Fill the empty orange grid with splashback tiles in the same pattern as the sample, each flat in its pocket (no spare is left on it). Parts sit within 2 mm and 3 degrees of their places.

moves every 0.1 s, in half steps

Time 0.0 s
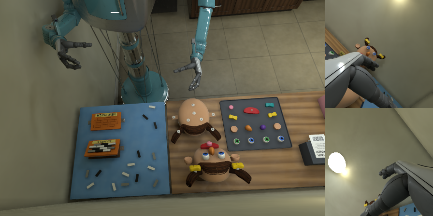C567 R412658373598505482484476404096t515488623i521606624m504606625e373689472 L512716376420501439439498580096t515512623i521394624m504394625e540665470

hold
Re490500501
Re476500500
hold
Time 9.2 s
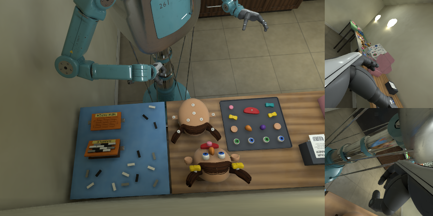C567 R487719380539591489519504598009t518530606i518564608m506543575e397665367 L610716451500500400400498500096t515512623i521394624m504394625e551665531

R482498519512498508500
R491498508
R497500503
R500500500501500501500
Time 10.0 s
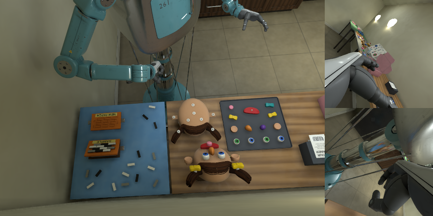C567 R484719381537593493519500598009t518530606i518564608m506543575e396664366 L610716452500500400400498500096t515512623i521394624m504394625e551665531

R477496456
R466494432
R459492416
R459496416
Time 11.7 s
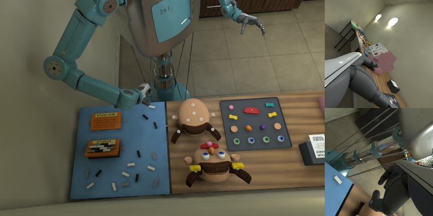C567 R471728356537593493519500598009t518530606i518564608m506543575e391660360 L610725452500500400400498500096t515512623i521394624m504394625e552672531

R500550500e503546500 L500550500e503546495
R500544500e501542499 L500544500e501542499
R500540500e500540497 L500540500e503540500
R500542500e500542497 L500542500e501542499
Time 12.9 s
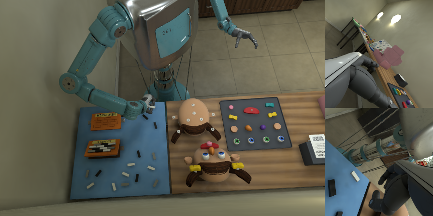C567 R472756356537593493519500598009t518530606i518564608m506543575e391686359 L610753452500500400400498500096t515512623i521394624m504394625e553699529

R500542500e500538497 L500542500e501540499
R500536500e499534496 L500536500e501536501
R500526500e496528493 L500524500e501528507
R500512500 L500512500
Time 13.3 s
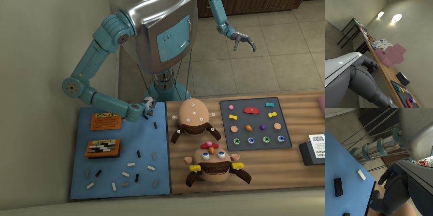C567 R472763356537593493519500598009t518530606i518564608m506543575e391694358 L610759451500500400400498500096t515512623i521394624m504394625e553706530

hold
hold
hold
hold
R499514514
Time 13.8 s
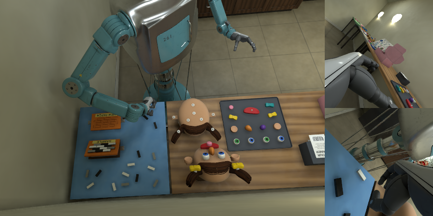C567 R472762355537593493519500598009t518530606i518564608m506543575e391694358 L610759451500500400400498500096t515512623i521394624m504394625e553707530

R500528527
R499542535500502500500
R498550534
R498548528500502500500
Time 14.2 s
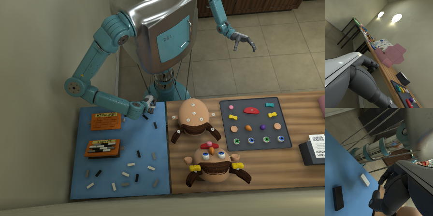C567 R471770362537593493520500598009t518530606i518564608m506543575e391698361 L610759452500500400400498500096t515512623i521394624m504394625e553707530

R499540523
R498530515
R495524507
R497518500
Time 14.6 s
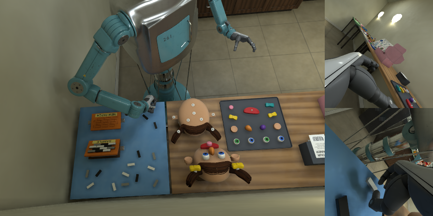C567 R471777365537593492520500598009t518530606i518564608m506543575e392701364 L610759452500500400400498500096t515512623i521394624m504394625e553707530

R499514499
R500510500
R500508500
hold
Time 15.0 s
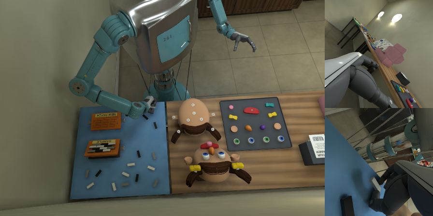C567 R471779365537593492520500598008t518530606i518563607m506543575e392702365 L610759452500500400400498500096t515512623i521394624m504394625e553707530

R500506500
hold
Ri499501501
hold
Ri499502501
hold
Rt500500501i499502502
R500502500
Rt500505500i500497501
Rt500505500i500496501
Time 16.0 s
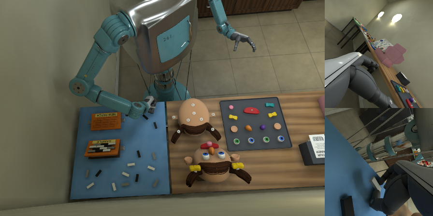C567 R471779365537593493520500598005t517532606i518563607m506543575e392703365 L610759452500500400400498500096t515512623i521394624m504394625e553707530

Ri500496501
Ri500496500
Ri500498500
Rt500499499i500498499m500500499
Rt501502498i501496498m500500497
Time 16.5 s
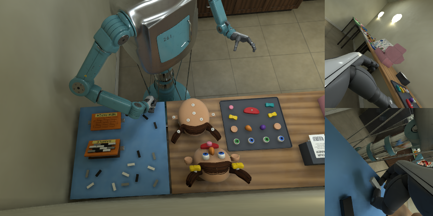C567 R471779365537593493520500598002t517534606i518559607m506543574e392703365 L610759452500500400400498500096t515512623i521394624m504394625e553707530

Rt501504497i501494497
R499498499i501495498m500500497
R499492499t500506498i501494498m500500497
R499488496497506500500t500505499i501495499m500500497
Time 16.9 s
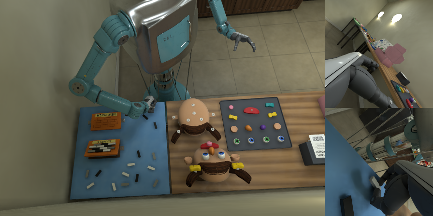C567 R471779365537593492521500598001t518535606i518558607m506543570e392702365 L610759451500500400400498500096t515512623i521394624m504394625e553707530

R495490491494516503500t500503499i500497499m500500497
R491490484491526502500t500502499i500498499m500500497
R488490478489532502500m500500497
R484490476487534504500
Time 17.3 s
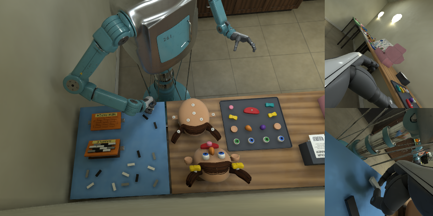C567 R469777361532592479539507592001t518535606i518558608m506544566e388697365 L610759452500500400400498500096t515512623i521394624m504394625e553707530

R483490475488536505500t500503499i500497499m500501498
R483488475488536505500
R481490476487536506500
R480490478488536508500
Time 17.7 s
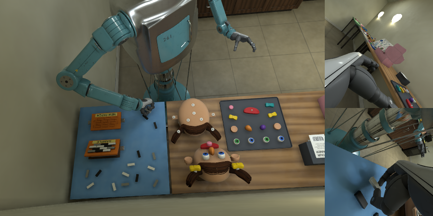C567 R464774355520591464561517578002t518535606i518558608m506545565e383691367 L610759451500500400400498500096t515512623i521394624m504394625e553707530

R477490477490538507500e483496532
R477490477490538507500e481504544
R476492479491538508500e486514550
R476492482492536509500e491520553
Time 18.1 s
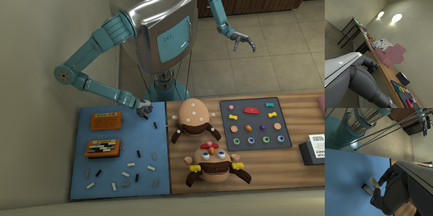C567 R459772350504589455578525557002t518535606i518558608m506545565e379691375 L610759452500501400400498500096t515512623i521394624m504394625e553707530

R476492482494536508500
R476492482494538508500
R474492483494538508500
R473492484494538508500
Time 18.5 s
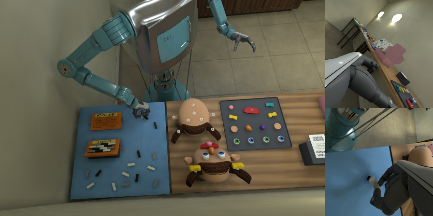C567 R453770346487587452589532533002t518535606i518558608m506545565e378696386 L610759452500501400400498500096t515512623i521394624m504394625e553707530

R471494486495538507500
R471494486495538507500
R471494486497538505500
R471494488497538505500t500502499i501496498m500500501
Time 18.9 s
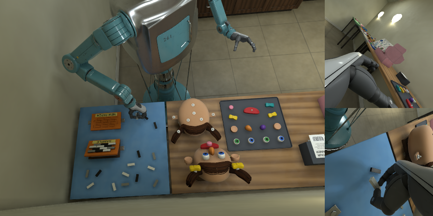C567 R446769343470585456593536507002t518535606i518558608m506545565e380700396 L610759452500501400400498500096t515512623i521394624m504394625e553707530

R469496490500538506500
R469496490498538504500e519524539
R469496490498538504500e519524539
R468496491499538501500e519520536
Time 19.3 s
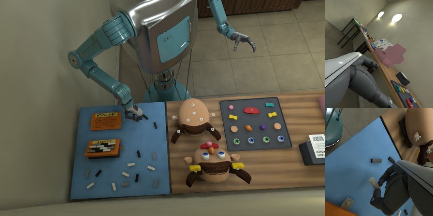C567 R439768342457584466590539481002t518534606i519558608m506545565e383705404 L610759452500500400400498500096t515512623i521394624m504394625e553707530

R469498493500538500500
R468498494499538499500
R466498495497538497500
R466500498497538497500
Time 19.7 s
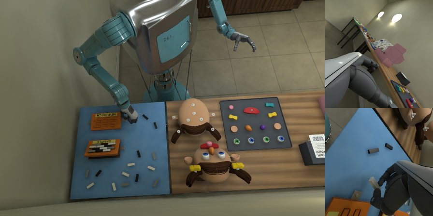C567 R432768341451584478582537457002t518534606i519558608m506545565e387708411 L610759451500501400400498500096t515512623i521394624m504394625e553707530

R467500500497538497500
R467500500496538496500
R467502500496538493500
R467502502493536493500
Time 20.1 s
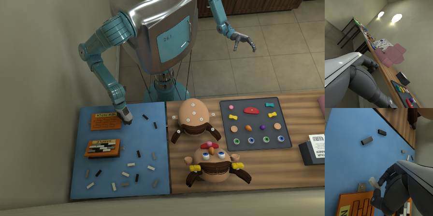C567 R425768341450586490568532435002t518534606i519558608m506545565e391710418 L610759452500501400400498500096t515512623i521394624m504394625e553707530

R466504504493536493500
R467504505491536492500
R468504507489536491500e516498536
R468506510488536492500e501486528
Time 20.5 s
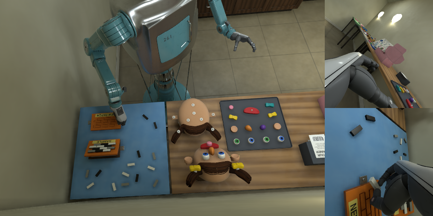C567 R418769343454589497550524417002t518534606i519558608m506545565e395711426 L610759452500500400400498500096t515512623i521394624m504394625e553707530

R468506510486536494500e492480524
R470506511486534494500e493480522
R470508511485534492500e497482524
R472508511483534493500e512490532
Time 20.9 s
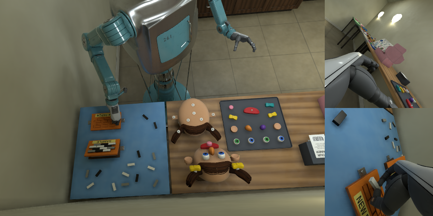C567 R412771345458591499528512405002t518534606i519558608m506545565e394707431 L610759452500501400400498500096t515512623i521394624m504394625e553707530

R477508513483534496500e536506540
R481508512485530498500
R482508510486526499500
R488506508490518501500
